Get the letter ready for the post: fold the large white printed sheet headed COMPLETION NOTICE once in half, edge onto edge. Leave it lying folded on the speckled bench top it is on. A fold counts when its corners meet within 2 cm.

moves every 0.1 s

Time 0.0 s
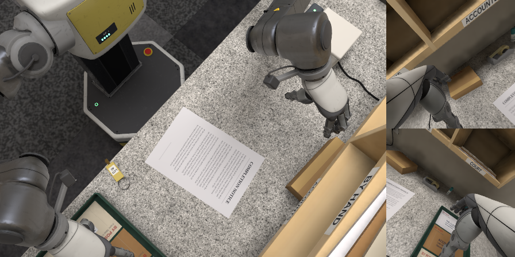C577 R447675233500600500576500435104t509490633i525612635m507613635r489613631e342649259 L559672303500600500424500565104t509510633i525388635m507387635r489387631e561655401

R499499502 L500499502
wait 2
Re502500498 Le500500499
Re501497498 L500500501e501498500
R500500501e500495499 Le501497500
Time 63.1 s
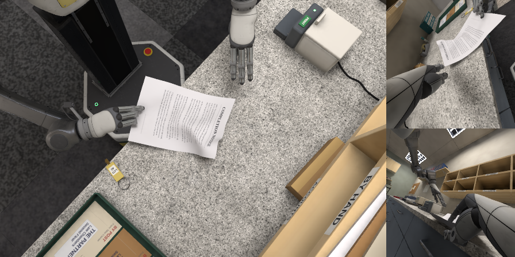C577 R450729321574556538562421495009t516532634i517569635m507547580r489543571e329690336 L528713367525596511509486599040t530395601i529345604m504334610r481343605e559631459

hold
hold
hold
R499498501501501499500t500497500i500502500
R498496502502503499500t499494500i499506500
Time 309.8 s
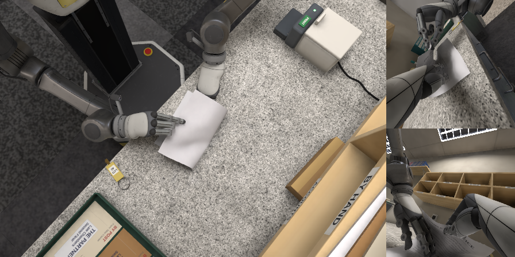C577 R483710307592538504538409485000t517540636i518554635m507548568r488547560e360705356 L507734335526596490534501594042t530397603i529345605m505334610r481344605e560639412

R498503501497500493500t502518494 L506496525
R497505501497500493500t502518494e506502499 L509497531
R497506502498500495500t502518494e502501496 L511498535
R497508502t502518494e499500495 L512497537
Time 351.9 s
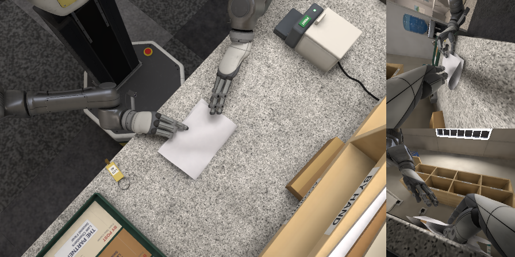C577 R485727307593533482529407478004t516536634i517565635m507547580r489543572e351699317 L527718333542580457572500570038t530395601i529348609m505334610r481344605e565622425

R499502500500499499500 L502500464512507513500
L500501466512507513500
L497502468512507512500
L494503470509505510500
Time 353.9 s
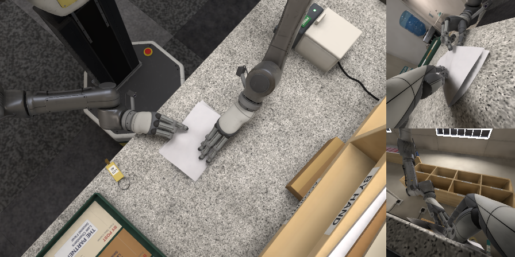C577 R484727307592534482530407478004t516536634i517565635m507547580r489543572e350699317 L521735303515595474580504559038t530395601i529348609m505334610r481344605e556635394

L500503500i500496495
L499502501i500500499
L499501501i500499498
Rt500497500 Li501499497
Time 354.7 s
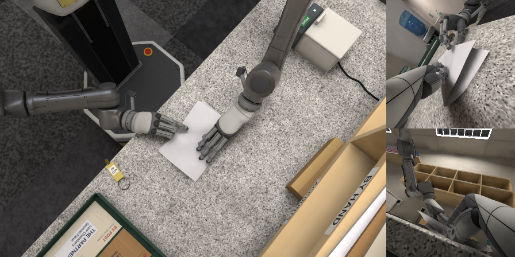C577 R484727307593534482530407478004t516536634i517565635m507547580r489543572e350699317 L521736303515595474580504559040t530395601i529344600m505334609r481344605e556636395

L500497501i499502505
L499497501
Li500500501
hold
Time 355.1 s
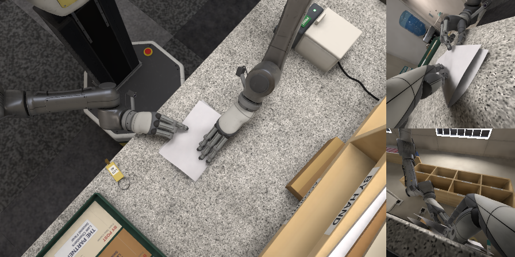C577 R484727307593534483530407478004t516536634i517565635m507547580r489543572e350699317 L521735303515595474580503560040t530395601i529345605m505334610r481344605e556636394

L500499500
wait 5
L500499501
hold
hold
hold
L500499500
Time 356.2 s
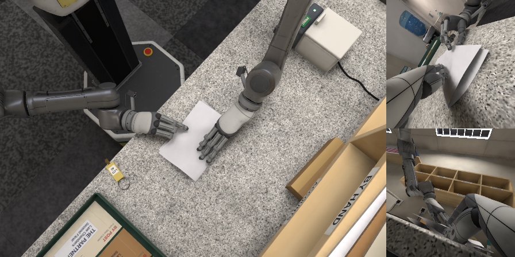C577 R484727307593534483530407478004t516536634i517565635m507547580r489543572e350699317 L521735303515595474580503559040t530395601i529345604m505334610r481344605e556635394

L500498500
L500497501
L499497501
L499497501
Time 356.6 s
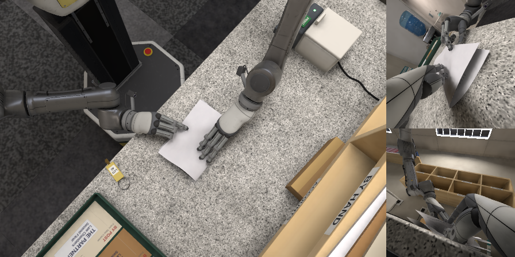C577 R484727307593534483530407478004t516536634i517565635m507547580r489543572e350699317 L521734303515595474580503559040t530395601i529345604m505334610r481344605e556635394

L500497500
hold
Rt500502500i500498500r500500499
Rt500507498i501494498m500500498r500500497
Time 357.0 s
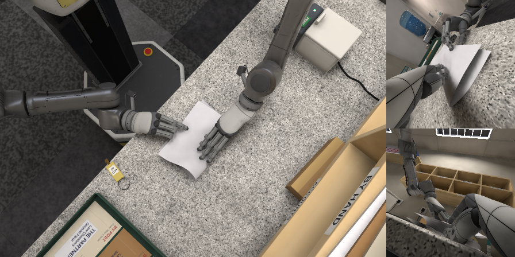C577 R484727307592534483530407478003t516537634i517564635m507547580r489544571e350699317 L521734303515595474580503559040t530395601i529345604m505334610r481344605e556634394

Rt501512497i502490497m500500496r500500497
Rt500508498i501493498r500500497
Rt500504499m500500497r500500497
Rt499502500i500498500m500500497r500500497
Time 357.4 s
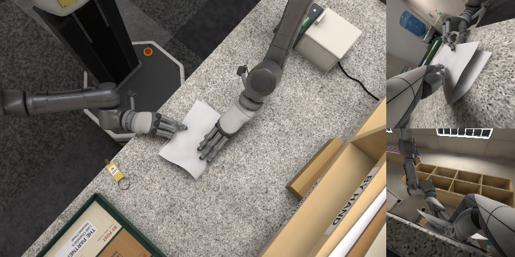C577 R484727307592534482530407478000t517543633i518559634m507547575r489544567e350699317 L521734303515595474580503559040t530395601i529345604m505334610r481344605e556634394

Rt499500500i500499500m500500497r500500497
Ri500501500m500500497r500501497
Rr500501499
Rt500499500m499500500r500501501
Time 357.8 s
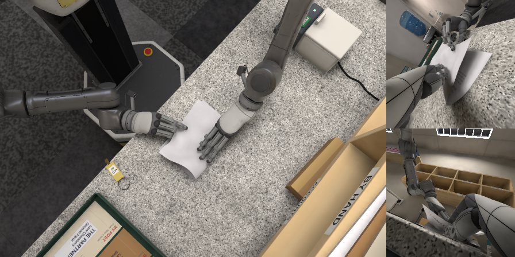C577 R484727307592534482530407478000t517543633i518560634m507547572r489544564e350699317 L521734303515595474580503559040t530395601i529345604m505334610r481344605e556634394

Ri500501501m500500502r500500502
Rt499493502i499505502m500500505r500499506
Rt499494501m500500504r500499506
hold
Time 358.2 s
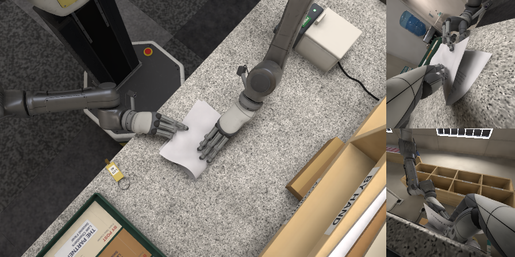C577 R484727307592534482530407478002t516537634i517564636m507547577r489544570e350699317 L521734303515595474580503559040t530395601i529345604m505334610r481344605e556634394

Rm500500502
Ri500501500m500500502
Rt500498501m500500502
Rm500500502
Rt500498501
hold
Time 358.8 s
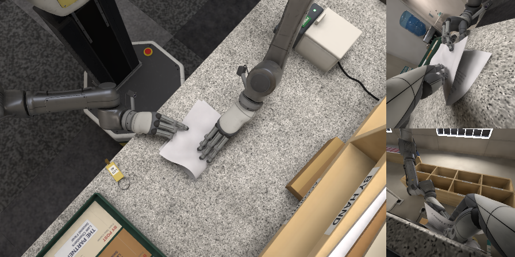C577 R484727307592534482530407478004t516536635i517565636m507547580r489544571e350699317 L521734303515595474580503559040t530395601i529345604m505334610r481344605e556634394

Rt500499500
hold
L499498501
L500493500
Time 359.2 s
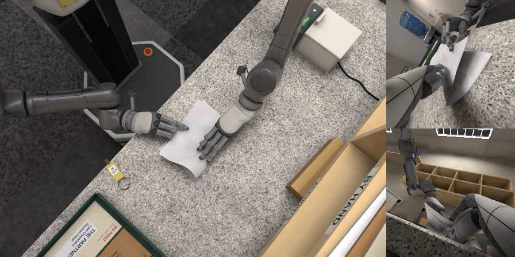C577 R484727307592534482530407478004t516536635i517565636m507547580r489544571e350699317 L521733303515595474580503559040t530395601i529345604m505334610r481344605e557634394

L500489500
L501489499
L503491498
L505495496
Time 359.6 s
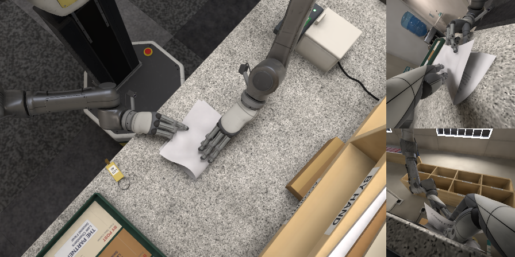C577 R484727307592534482530407478004t516536635i517565636m507547580r489544571e350699317 L522729303515595474580503560040t530395601i529345604m505334610r481344605e557630394

Rt500499500 L507499495501500501500
L505505496502500501500
L503509498502500502500
L500510500
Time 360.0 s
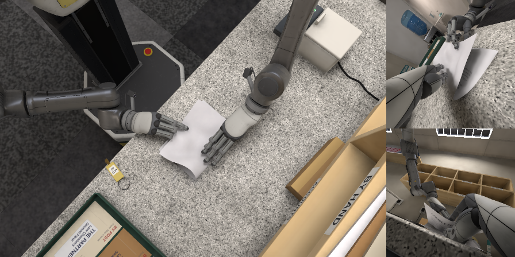C577 R484727307592534482530407478004t516536634i517565636m507547580r489544571e350699317 L524732301513596476580504560040t530395601i529345604m505334610r481344605e556632393

L500509500501500501500
Rt500498500 L500507500
L499506501
L499505501
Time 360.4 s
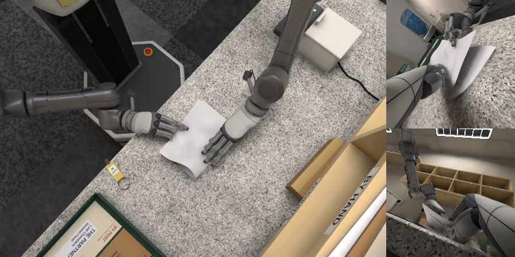C577 R484727307592534482530407478004t516536634i517565636m507547580r489544571e350699317 L524735301512597477580504559040t530395601i529345604m505334610r481344605e555635392

Rt500498500 L500504500
hold
Rt500497500 Lm500500499
hold
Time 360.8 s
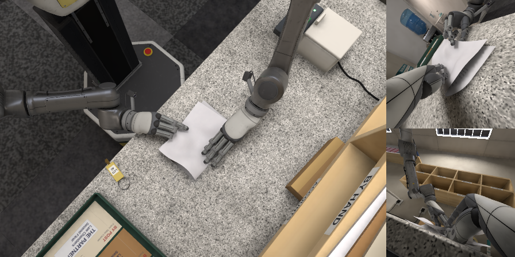C577 R484727307593534482530407478003t516537634i517565636m507547580r489544571e350699317 L524736301512597477580504559040t530395601i529345604m505334610r481344605e555636392

Lm500501500
hold
hold
L499501501
L499502501501500500500
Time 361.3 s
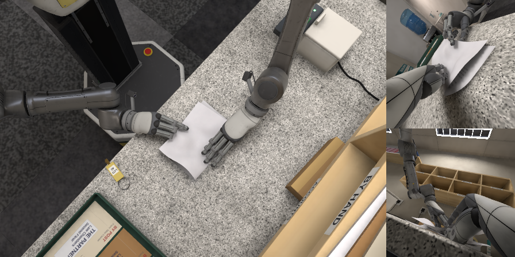C577 R485727307593534483530407478003t516537634i517565636m507547580r489544571e350699317 L524736301512597477580504559039t530395601i529345604m505335610r481344605e555637392

Rt499496501 L499502501502500501500m500500501
L500502501502500501500
L500502500502500501500
L499502500
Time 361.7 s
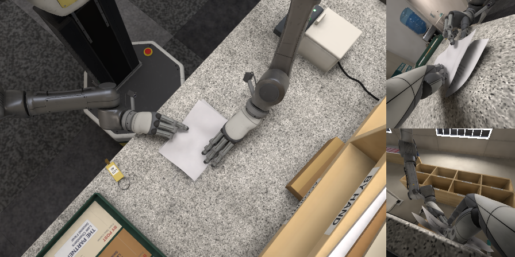C577 R485727307593534483530407478005t516535634i517565636m507547580r489544571e350699317 L524737301510597480580504560039t531395601i529345604m505334610r481344605e554637391

hold
L499501501
hold
hold
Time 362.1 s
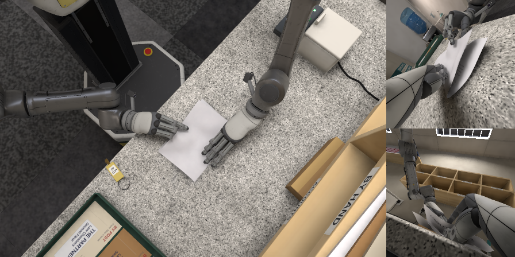C577 R485727307593534483530407478005t516535634i517565636m507547580r489544571e350699317 L524738301510597480580504560039t531395600i529345604m505334610r481344605e554637391

hold
Lt500501502
Rt500498501
hold
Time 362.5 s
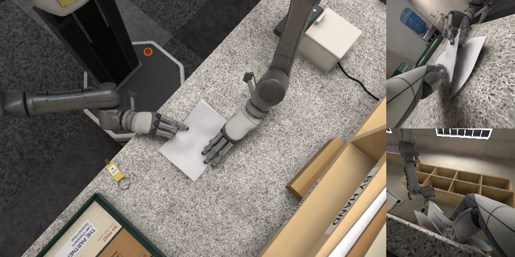C577 R484727307592534483530407478005t516535635i517565636m507547580r489544571e350699317 L524738301510597480580504560040t530395601i529345604m504334610r481344605e554637391

Lt500502502m500502501
Lt500501502i500501500
Lt499502502
Rt500499500 Lt500501501
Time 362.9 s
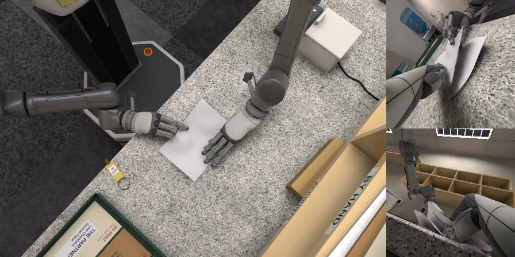C577 R484727307592534483530407478005t516535635i517565636m507547580r489544571e350699317 L524738301510597480580504560039t530395601i529345604m504335610r481344605e554637391

Lt500501500
Lt500501502m501501502
Rt500499500
Lt500500501m501501502
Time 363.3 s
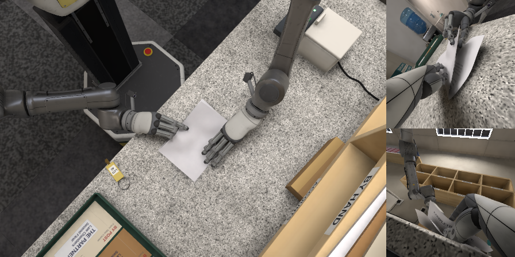C577 R484727307592534483530407478004t516536635i517565636m507547580r489544571e350699317 L524738301510597480580504560039t530396601i529345604m504335610r481344605e554637391

Lt500501501
Rt500499500
Lm501500501
Lt500501500
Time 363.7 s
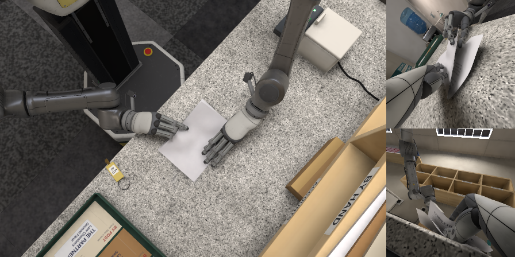C577 R484727307592534483530407478004t516536634i517565636m507547580r489544571e350699317 L524738301510597480580504560039t530395601i529345604m505334610r481344605e554637391

Rt500498500
Lt500501501m501499498
Lt500500501
Rt500498500
